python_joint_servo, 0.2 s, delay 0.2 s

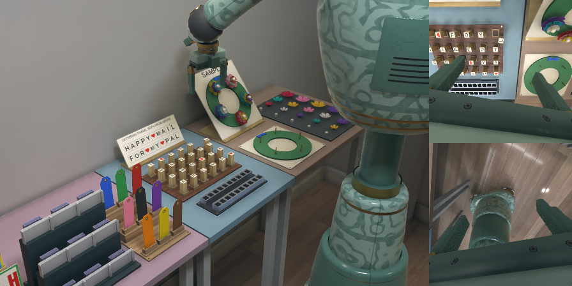R joints 9 -2 -12 82 36 -111 49, 378 -161 204, 0 0 -100, 0 -100 0, 110. L joints 15 47 -20 71 78 -92 68, 378 492 245, 0 0 -100, 66 -75 0, 110. Torso joints 663. Base. Camera -1210 314 924, 87 8 -49, 10 -99 1
right.servo_j([0.156, -0.037, -0.217, 1.432, 0.628, -1.940, 0.850])
right.gripper.move(0.110)
left.servo_j([0.254, 0.829, -0.352, 1.247, 1.367, -1.614, 1.184])
left.gripper.move(0.110)
torso.move(0.663)
base.move(0.000, 0.000, 0.000)

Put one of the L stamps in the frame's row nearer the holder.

right.servo_j([0.152, -0.040, -0.212, 1.454, 0.633, -1.961, 0.856])
left.servo_j([0.255, 0.847, -0.367, 1.265, 1.384, -1.613, 1.199])
torso.move(0.621)
